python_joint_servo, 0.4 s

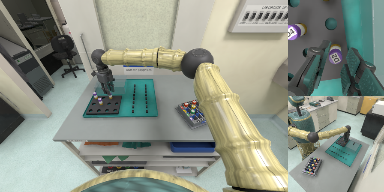R joints 104 -8 81 76 106 83 7, 662 360 84, 0 1 -100, 97 -25 0, 29. Torso joints 558. Head 11 42. Camera 133 15 553, 73 14 -66, 19 -98 0
arm.servo_j([1.814, -0.145, 1.420, 1.333, 1.849, 1.446, 0.128])
arm.gripper.move(0.029)
torso.move(0.558)
head.move(0.187, 0.726)

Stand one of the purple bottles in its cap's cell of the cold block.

arm.servo_j([1.803, -0.146, 1.411, 1.336, 1.841, 1.434, 0.130])
head.move(0.188, 0.726)
